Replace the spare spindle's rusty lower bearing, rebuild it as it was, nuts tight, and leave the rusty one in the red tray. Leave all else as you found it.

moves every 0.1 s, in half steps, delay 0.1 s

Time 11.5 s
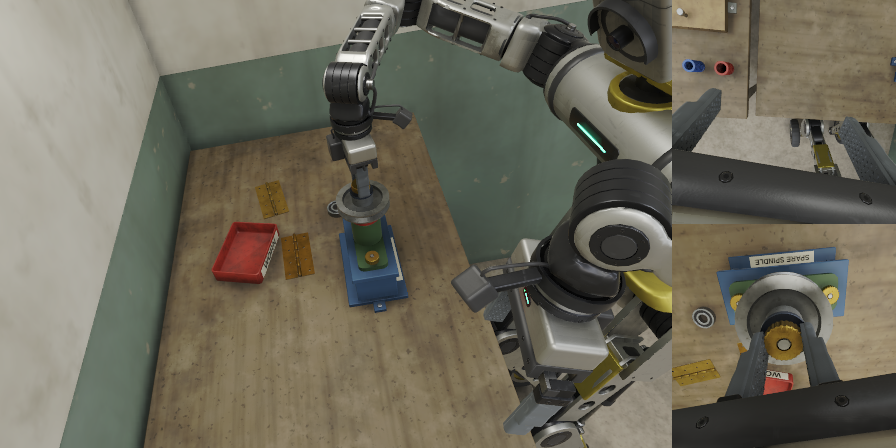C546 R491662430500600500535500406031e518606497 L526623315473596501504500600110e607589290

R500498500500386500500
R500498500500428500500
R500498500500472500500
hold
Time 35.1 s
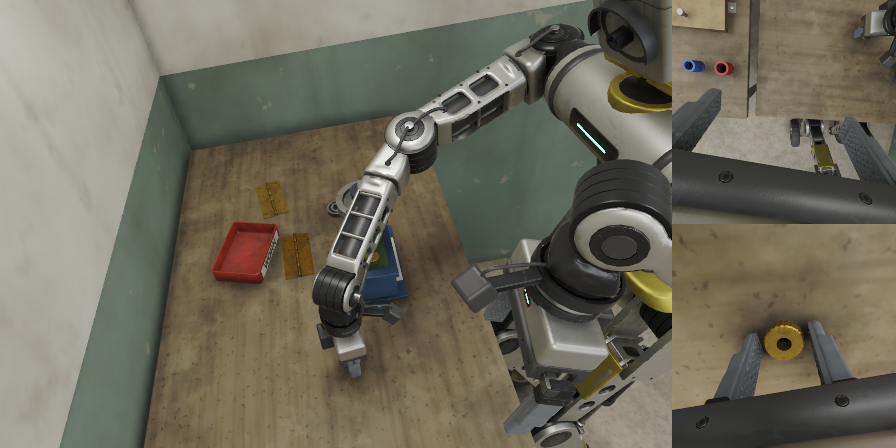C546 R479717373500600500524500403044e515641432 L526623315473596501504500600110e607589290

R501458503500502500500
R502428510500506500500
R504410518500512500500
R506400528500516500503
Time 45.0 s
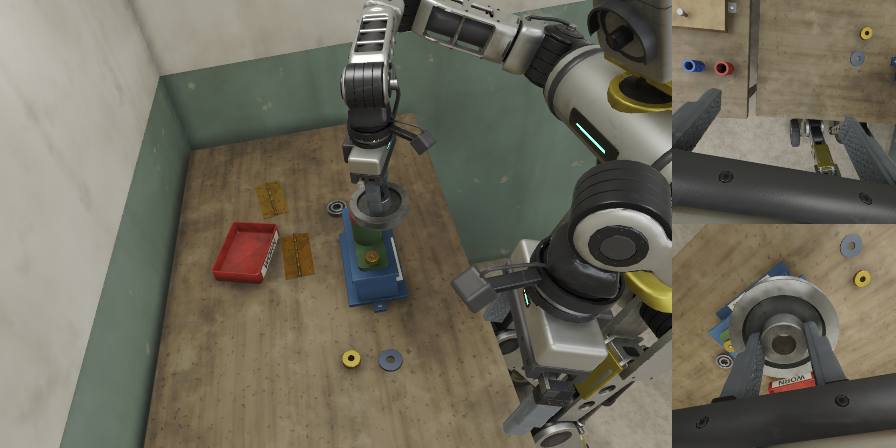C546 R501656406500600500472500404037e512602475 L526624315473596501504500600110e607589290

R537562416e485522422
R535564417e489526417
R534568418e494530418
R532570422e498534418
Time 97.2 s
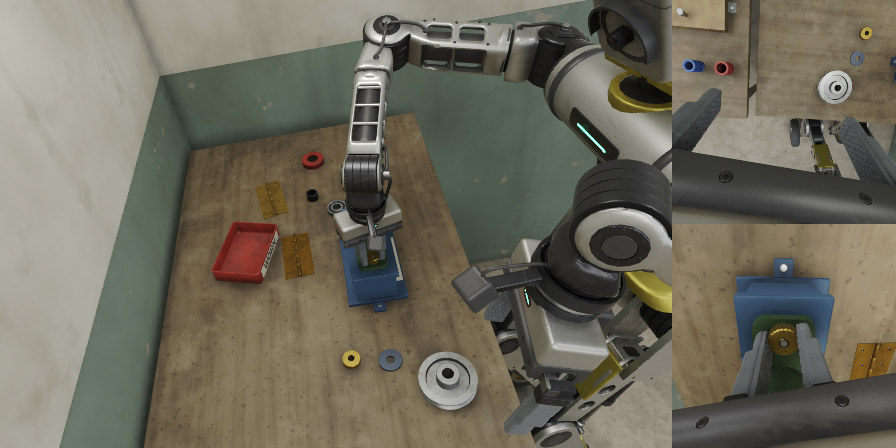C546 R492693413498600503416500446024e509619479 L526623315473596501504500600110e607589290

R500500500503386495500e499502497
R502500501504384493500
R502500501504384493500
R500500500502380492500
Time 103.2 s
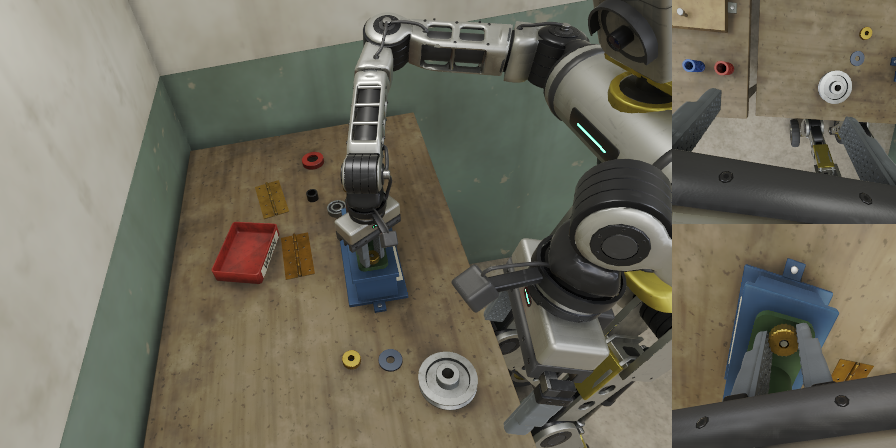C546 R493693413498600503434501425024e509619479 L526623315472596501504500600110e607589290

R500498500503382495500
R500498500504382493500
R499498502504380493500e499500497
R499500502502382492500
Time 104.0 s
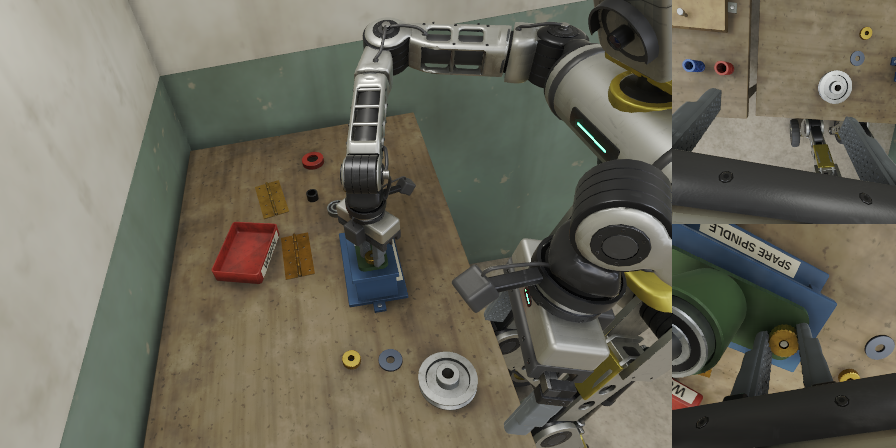C546 R493693413500600503584502445024e509621480 L526623315473596501504500600110e607589290

R498500499501454498500
R500500500500486500500
hold
hold
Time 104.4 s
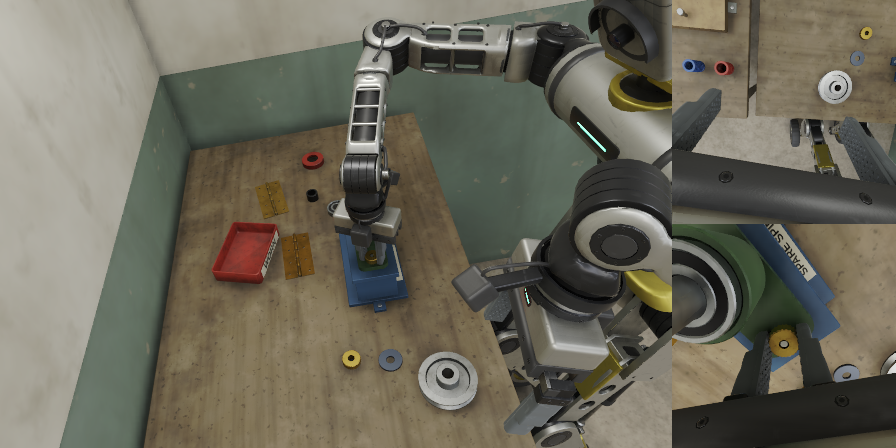C546 R493693413499600504593502464024e509620479 L526623315473596501504500600110e607589290

R500500500500500500511
hold
hold
hold
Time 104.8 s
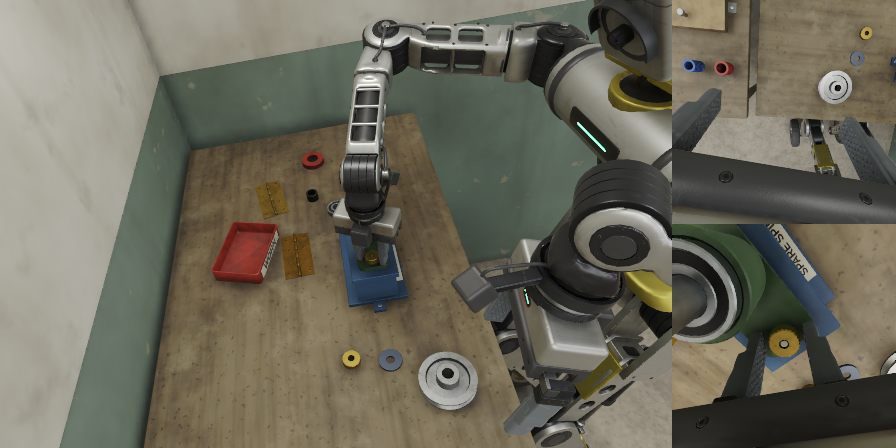C546 R493693413499600504593502464035e509620479 L526623315473596501504500600110e607589290

R500500500500526500500
R500500500499570502500
R500500500500604504500
R500500500500614504500e500492496
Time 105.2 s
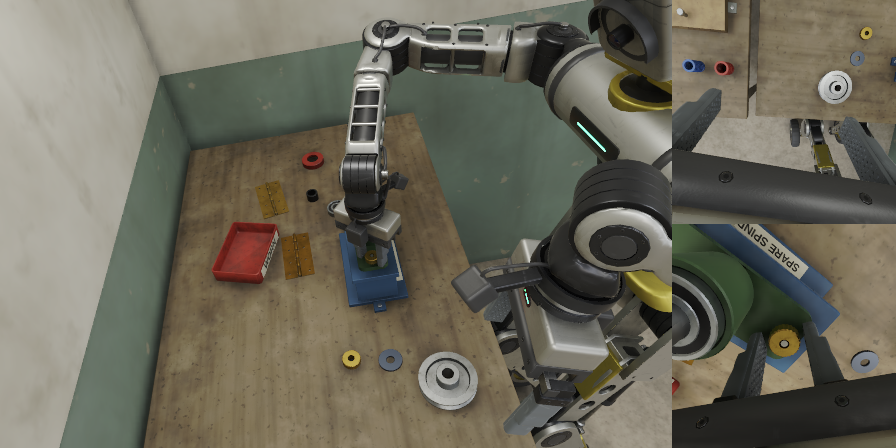C546 R493693413499600504569503428035e509620479 L526623315473596501504500600110e607589290

R501500498500616504500
R500498500498616504500
R500498500498616504500
R500500500498616504500
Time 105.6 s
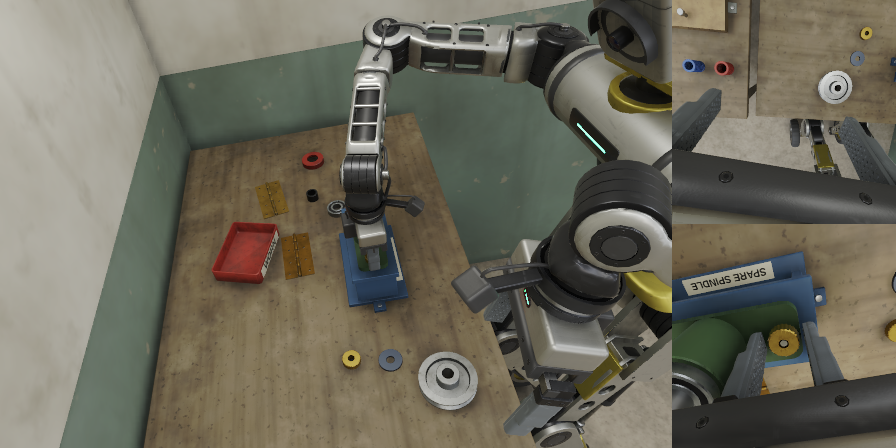C546 R492692413499600503492503400035e509619479 L526623315473596501504500600110e607589290

R500502500501614503500e500490496
R500500500501614503500
R500498500500616504500
R500500500500616504500
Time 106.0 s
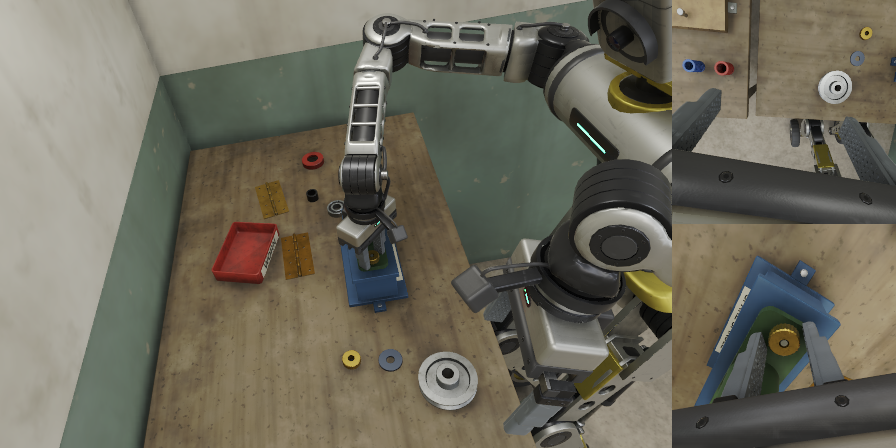C546 R493692413500600504420502439035e509618478 L526623315473596501504500600110e607589290

R500500500500616504500
R500500500500616504500
R500500500500616504500
R500500500500616504500e501490498
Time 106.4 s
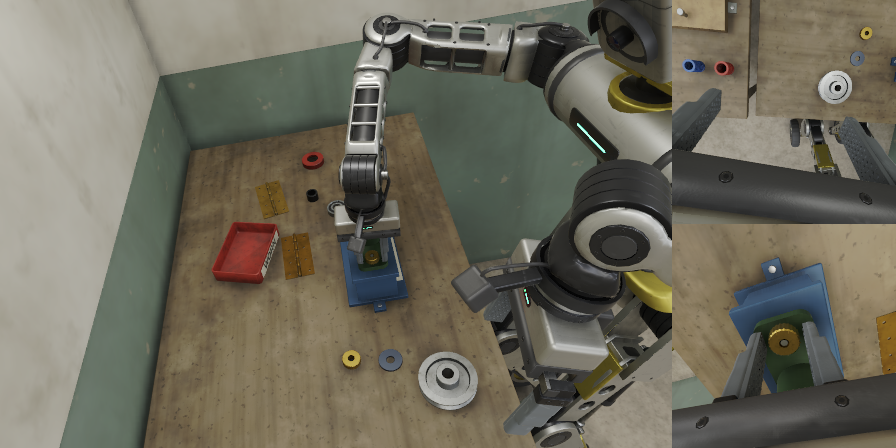C546 R493692413500600504402499519035e509618478 L526623315473596501504500600110e607589290

R500500500500616504500
R500500500500614504500
R500500500500614504500
R500500500500616504500
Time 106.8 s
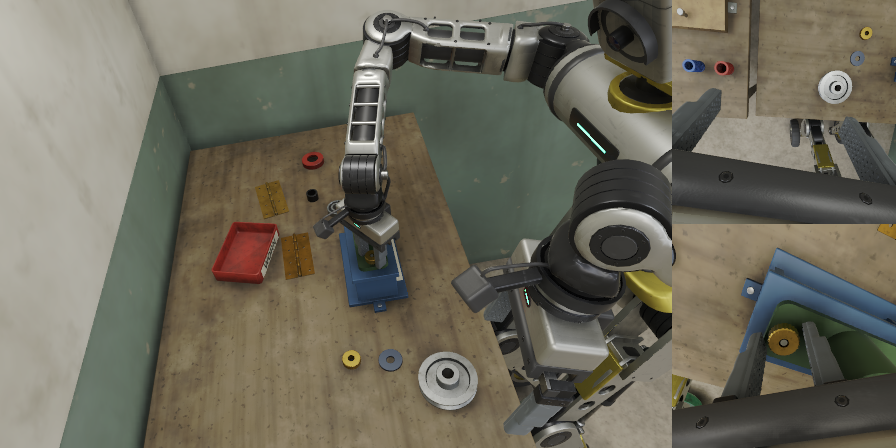C546 R493692413500600504449497586035e509616478 L526623315473596501504500600110e607589290

R500500500500616504500e501490498
R500500500500616504500
R500500500500594504500
R500500500499558502500
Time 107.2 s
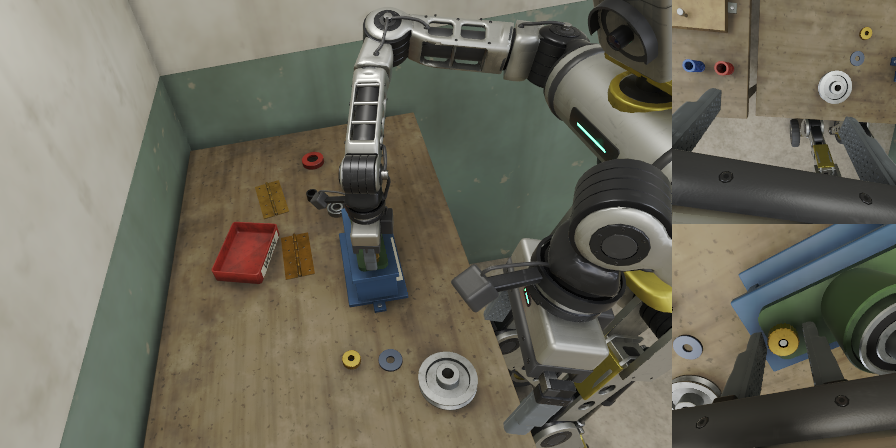C546 R493693413500600504526496597035e509615477 L526623315473596501504500600110e607589290

R500500500499526502465
R500500500500508500500
hold
hold
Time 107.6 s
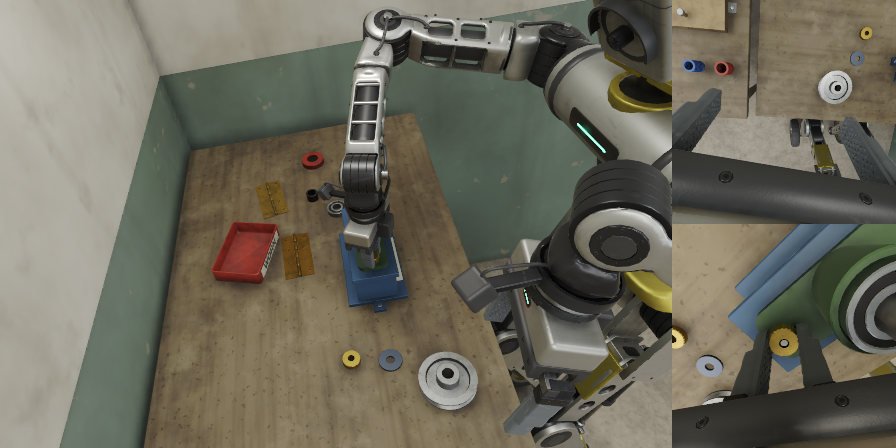C546 R492692413499600503537497593024e509615478 L526623315473596501504500600110e607589290

R500500500501474498500
R500500500501428498500e500500500
R500500500502396496500
R500500500501384494500
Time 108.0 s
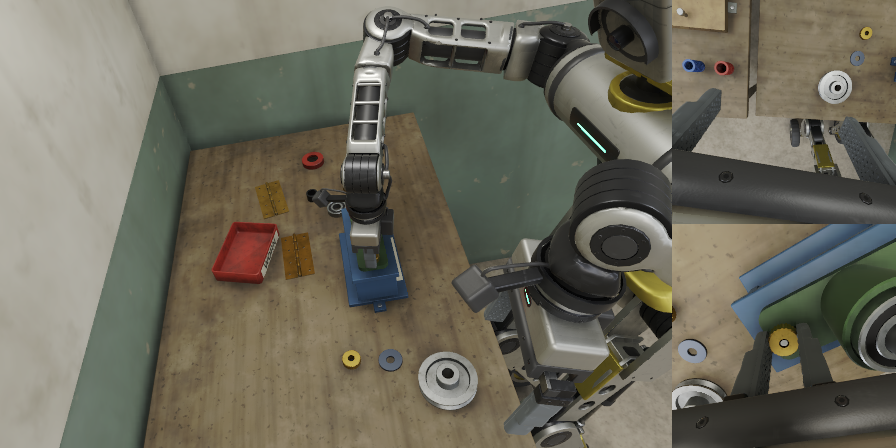C546 R492692413499600503494497600024e509615478 L526623315473596501504500600110e607589290

R500500500503382495500
R500500500503382495500
R500500500503382495500e499502497
R500500500501380494500
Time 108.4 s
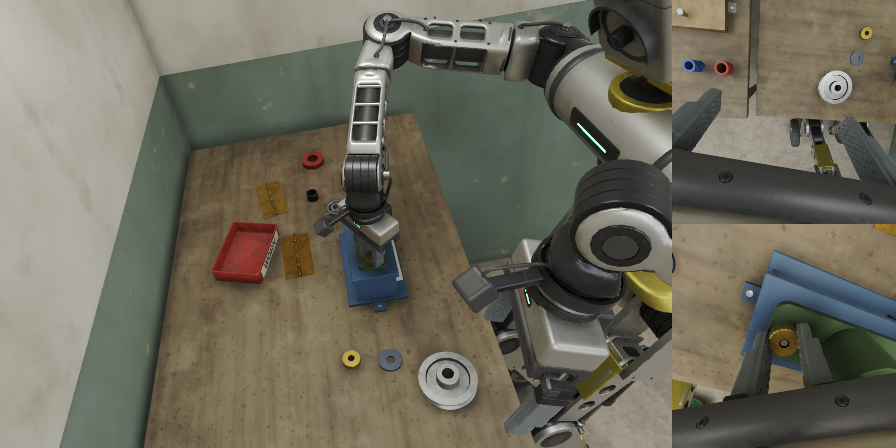C546 R493692413499600504421497561024e509617478 L526623315473596501504500600110e607589290

R500500500500382496500
R500500500500382496500
R500500500501382494500
R500500500501382494500e500502500
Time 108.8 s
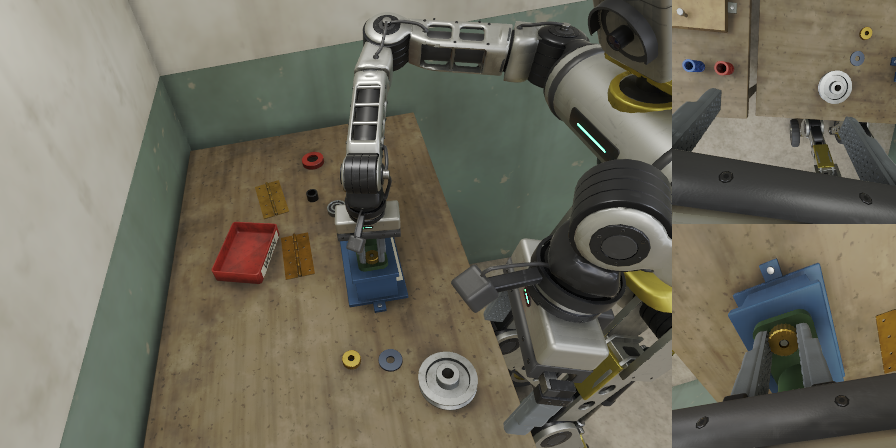C546 R492692413499600503402499479024e509618479 L526623315473596501504500600110e607589290

R500500500501384494500
R500500500501384494500
R500500500501382494500
R500500500503382495500
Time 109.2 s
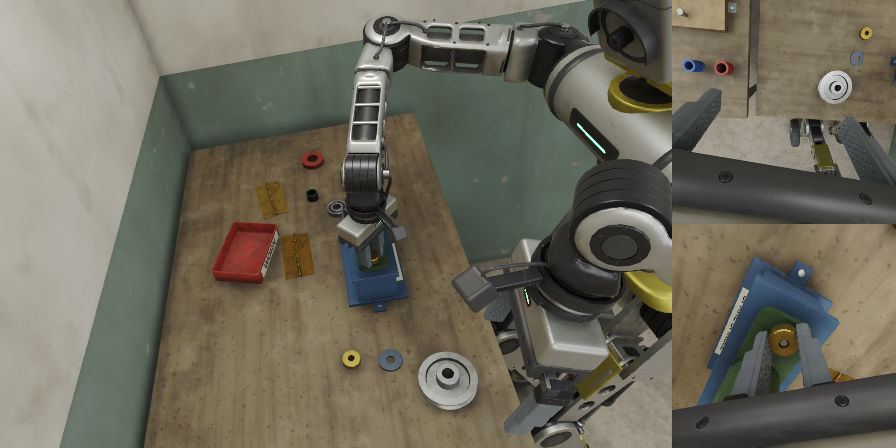C546 R493692413498600502451501413024e509619480 L526623315473596501504500600110e607589290

R500500500503382495500e499500497
R499500502504380493500
R500500500502382492500
R500500500503382495500
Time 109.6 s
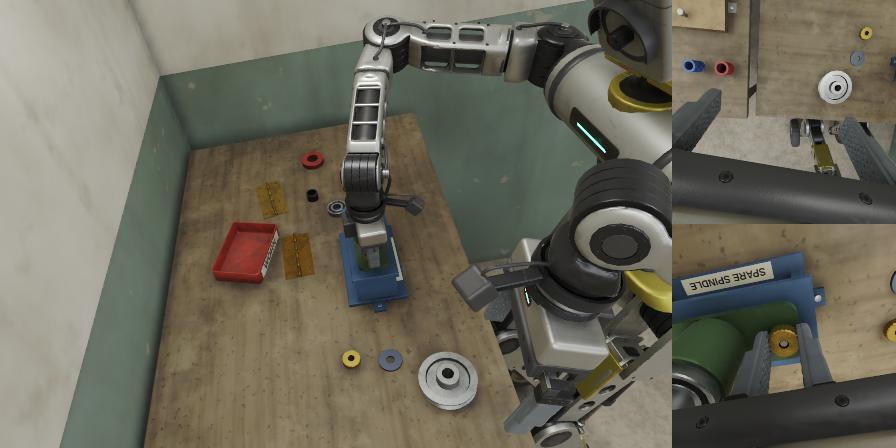C546 R493692413499600503524503403024e509619480 L526623315472596501504500600110e607589290

R500500500502382496500
R500500500500378491500e500500500
R500500500500408496500
R500500500501452498500
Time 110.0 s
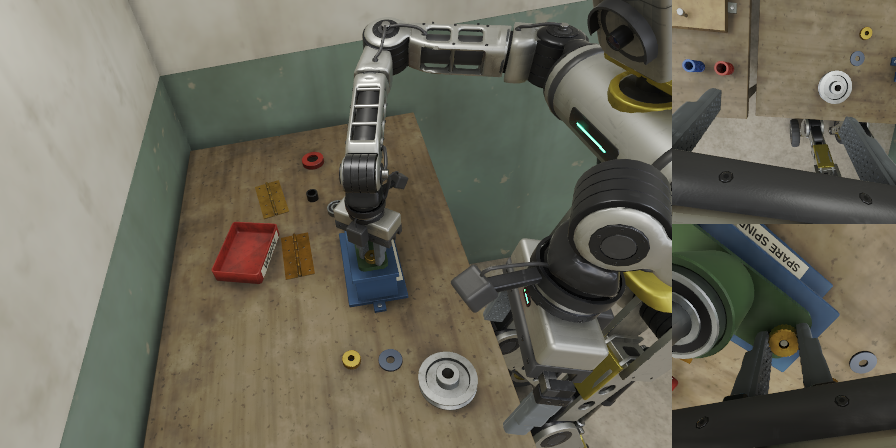C546 R493692413500600503588502453024e509620480 L526623315473596501504500600110e607589290

hold
hold
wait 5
R498502499500500500511
hold
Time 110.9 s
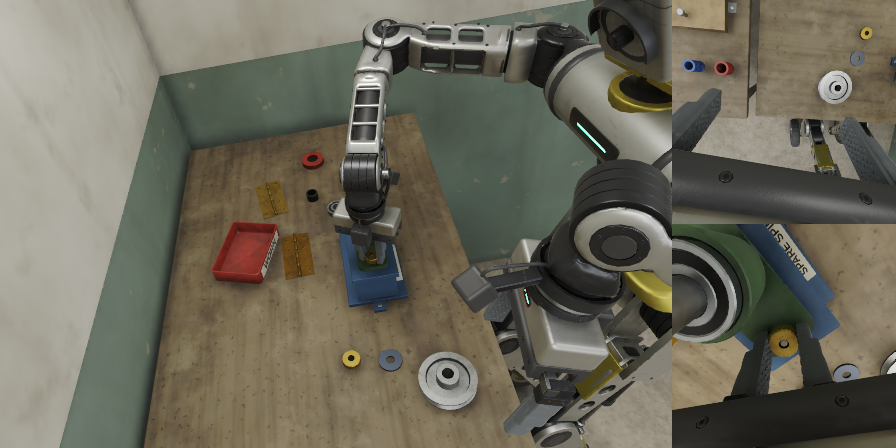C546 R493692413499600503593502464024e509620480 L526623315473596501504500600110e607589290

hold
R500500500
R502500501500526500500
R500500500499570502500
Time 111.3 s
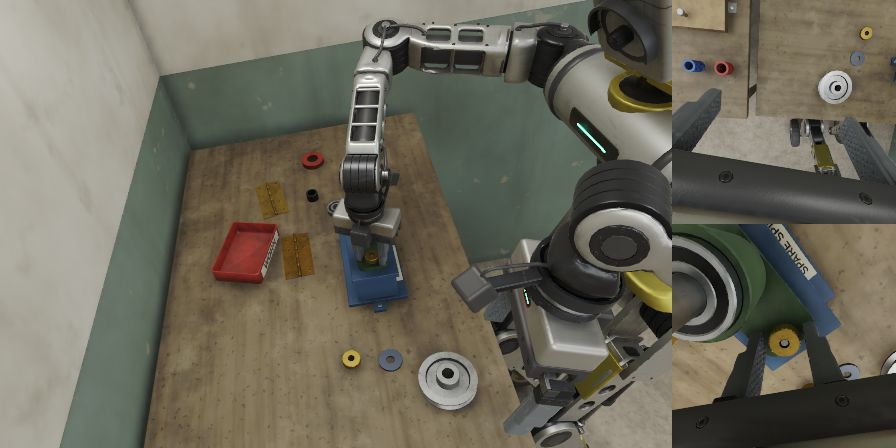C546 R492693413499600503593502462035e509620479 L526623315473596501504500600110e607589290

R500500500501602503500
R500500500501614503500
R500500500500616504500e500492496
R500500500500616504500
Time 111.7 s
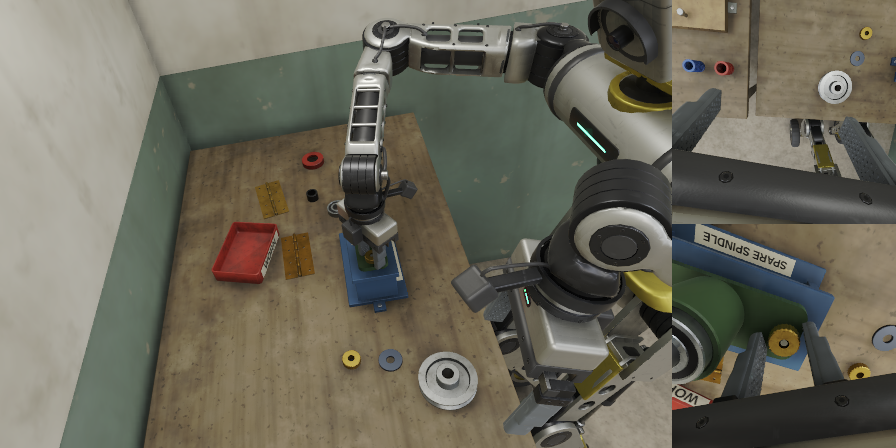C546 R492693413500600504553503415035e508621479 L526623315473596501504500600110e607589290

R500498500498616504500
R500500500498616504500
R500500500500616504500
R500500500500616504500e500490496
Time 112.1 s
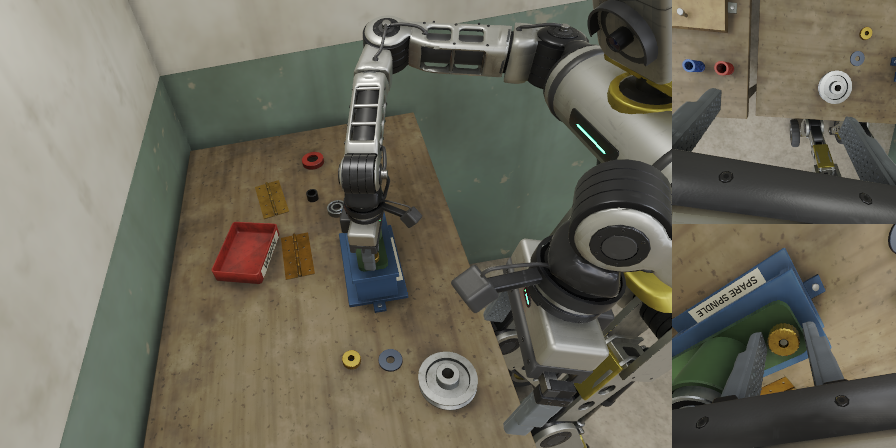C546 R492692413500600503461503408035e509619479 L526623315473596501504500600110e607589290

R500500500500616504500
R500500500500614504500
R500500500500614504500
R500500500498616504500
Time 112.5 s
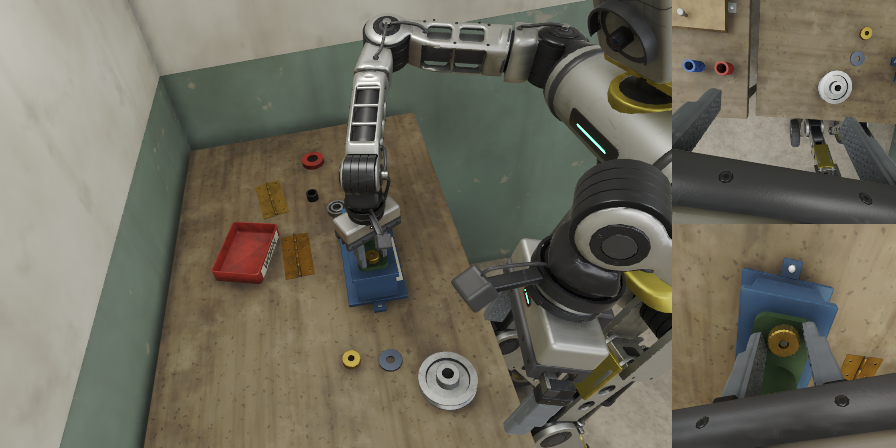C546 R492693413500600504406501467035e509618478 L526623315473596501504500600110e607589290

R500500500498616504500
R500500500500616504500e501488498
R500500500500616504500
R500500500500616504500
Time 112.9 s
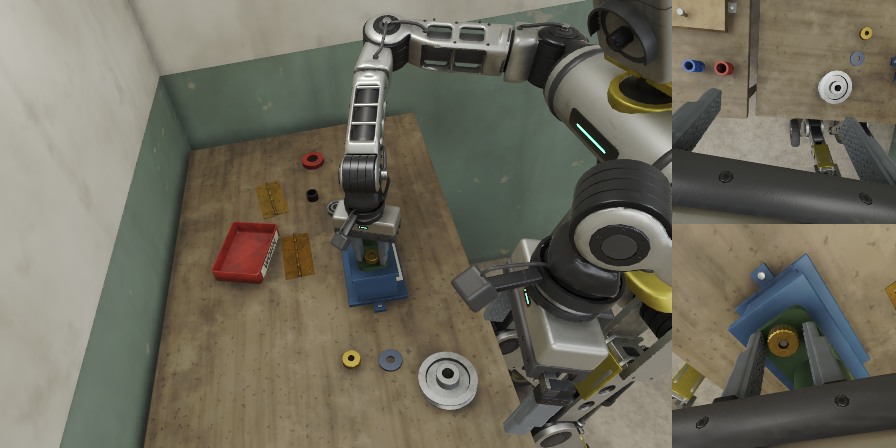C546 R492692413499600504413498549035e509616478 L526623315473596501504500600110e607589290

R500500500500616504500
R500500500500614504500
R500500500498614504500e501490498
R500500500498616504500
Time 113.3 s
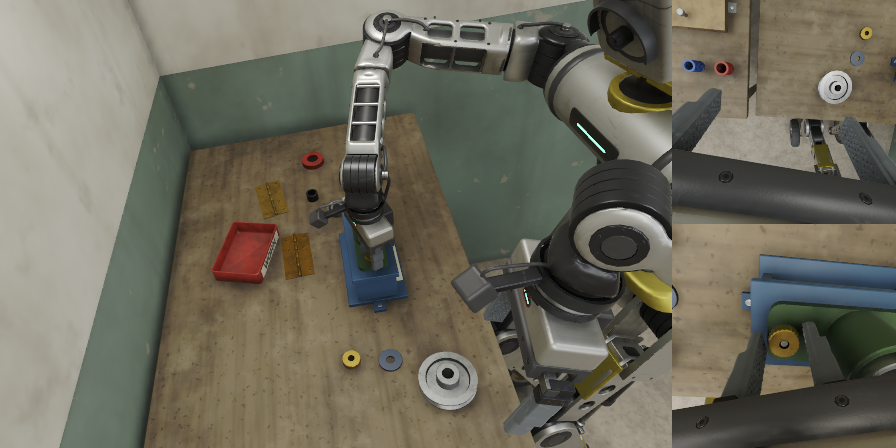C546 R492693413499600504478496598035e509615478 L526623315473596501504500600110e607589290

R500500500501596503500
R501500498502558501500
R500500500500524500465
R500500500500508500500
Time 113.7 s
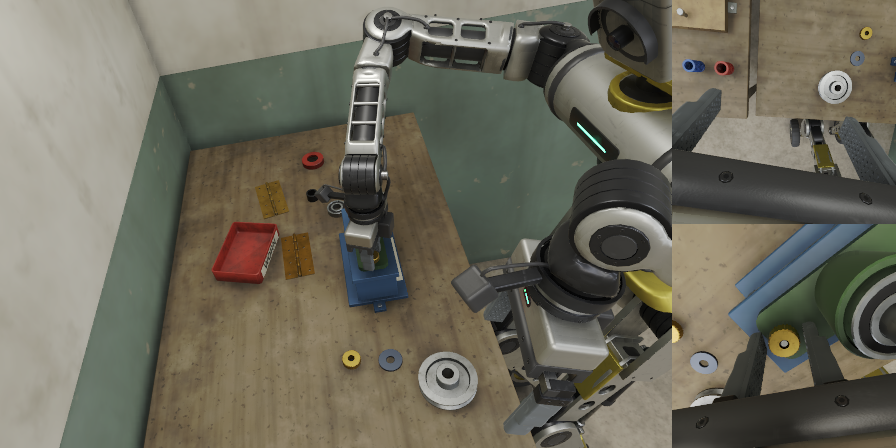C546 R493693413500600504535496594035e509615477 L526623315473596501504500600110e607589290

hold
R500500500
R500500500500474500500
R500500500501428498500
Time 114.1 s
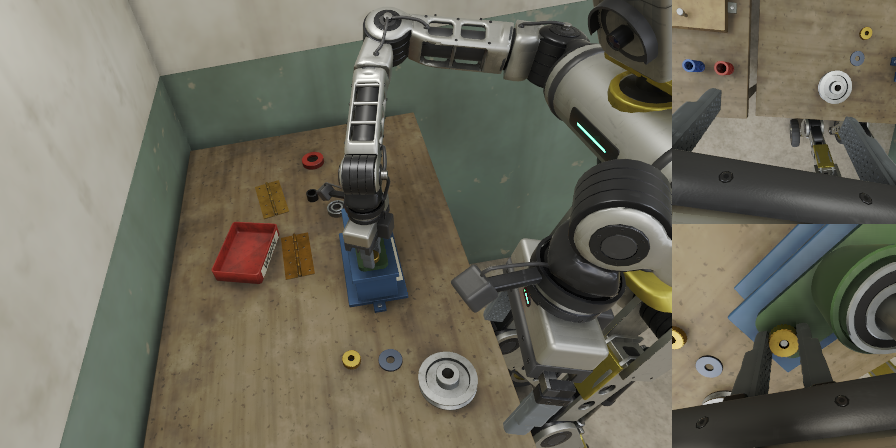C546 R492693413500600504535497593024e509615477 L526623315473596501504500600110e607589290

R500500500500394496500
R500500500500384496500e500502500
R500500500500384496500
R500500500502382496500
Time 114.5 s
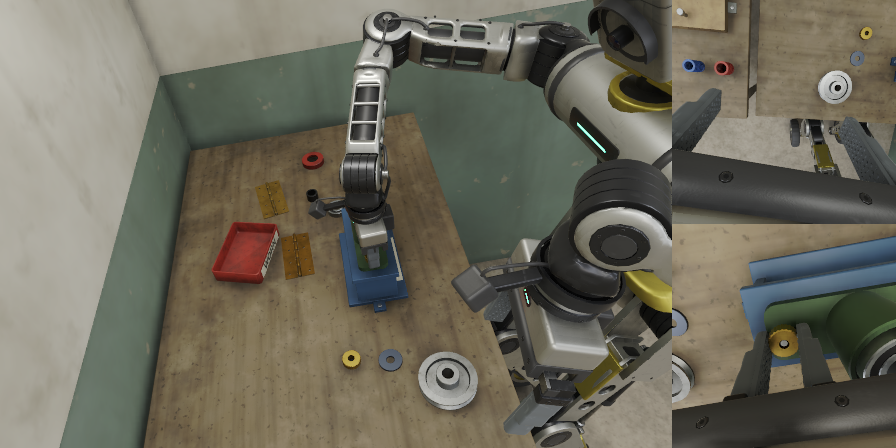C546 R492693413499600503463497593024e509616478 L526624315473596501504500600110e607589290

R500500500503382495500
R500500500502380492500
R500500500500382496500
R500500500500382496500e500500500
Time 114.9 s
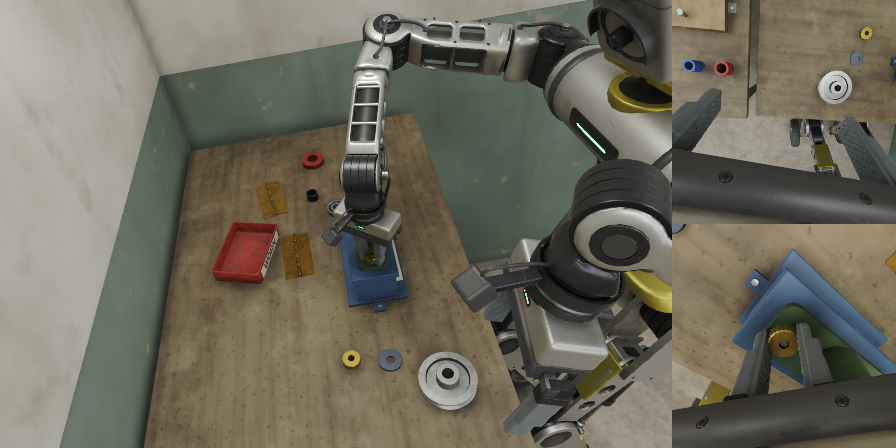C546 R492693413499600504405498532024e509618479 L526623315473596501504500600110e607589290

R500500500501384494500
R500500500501384494500
R500500500501382494500
R500498500501382494500
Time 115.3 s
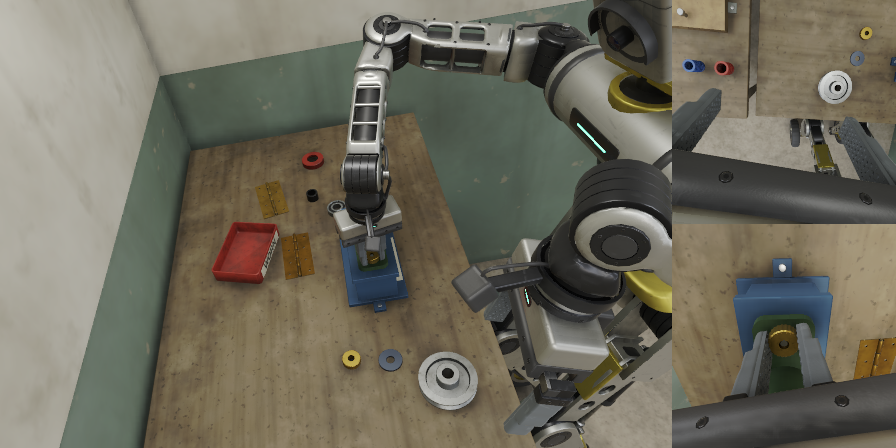C546 R492692413499600503413500450024e509618479 L526623315473596501504500600110e607589290

R500498500501382494500
R500498500503382495500e499500497
R500498500503382495500
R499498502504380493500
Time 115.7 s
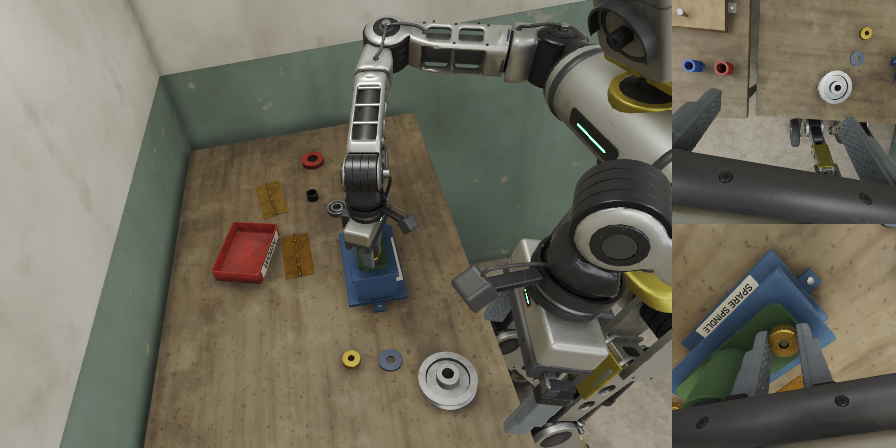C546 R493692413497600503480503402024e509619479 L526623315472596501504500600110e607589290

R500498500502382492500
R498498499503384495500
R498500499502382496500e499496493
R498500499501378494500
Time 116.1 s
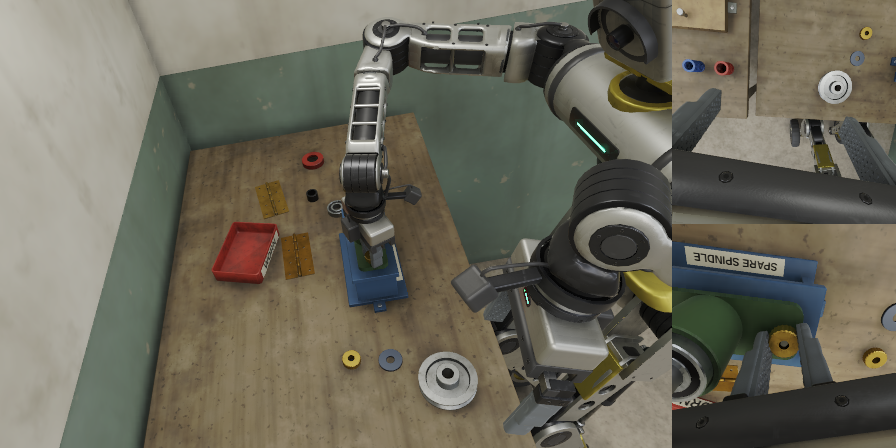C546 R493692413499600504561504421024e509620479 L527623315473596501504500600110e607589290

R498500499500408496500
R498500499501454498500
hold
R498500499500498500500
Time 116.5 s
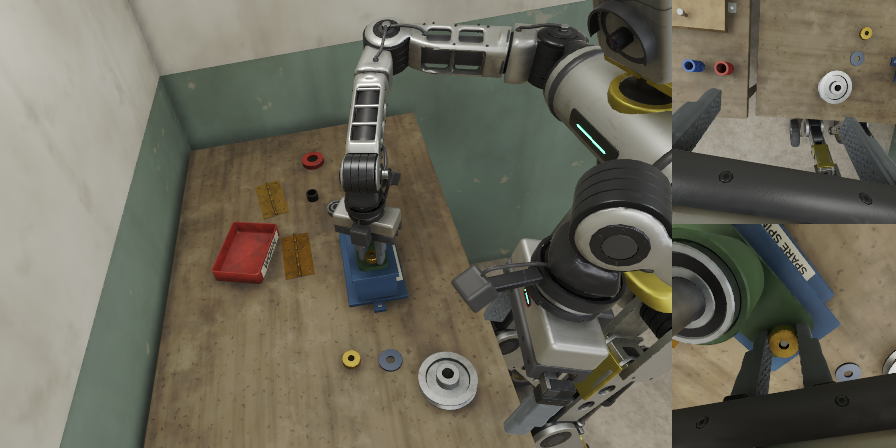C546 R493692413499600504593502463024e509620479 L526623315472596501504500600110e607589290

hold
hold
R499500497500502500511
hold
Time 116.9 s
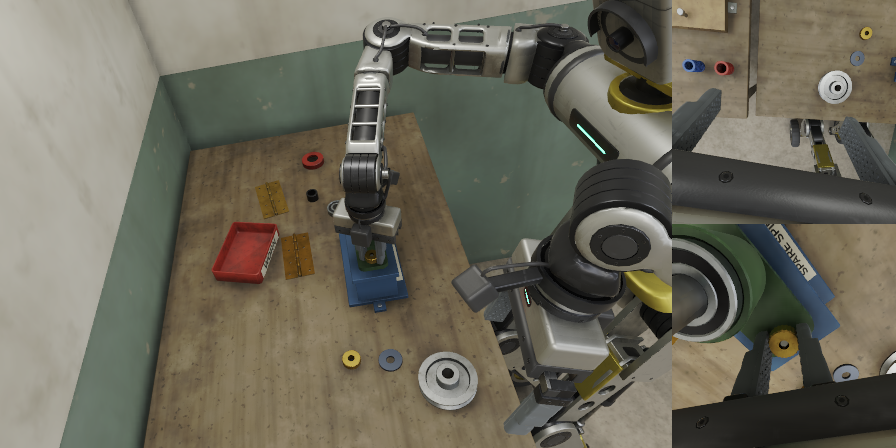C546 R493692413499600504593502464024e509620479 L526623315473596501504500600110e607589290

hold
R502500501
R502500501500522500500
R499500502499560502500
